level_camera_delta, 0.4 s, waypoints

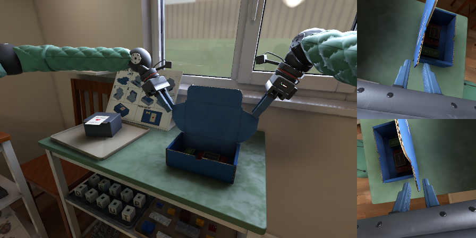R 248 174 502, -41 90 16, 38 1 92, 26. L -27 202 616, 57 79 -24, -38 -1 -92, 26. Base. Camera 1121, 1 37 93, 100 -2 0

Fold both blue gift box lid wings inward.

R490523505500499500500 L514520494500500500500 B500500500
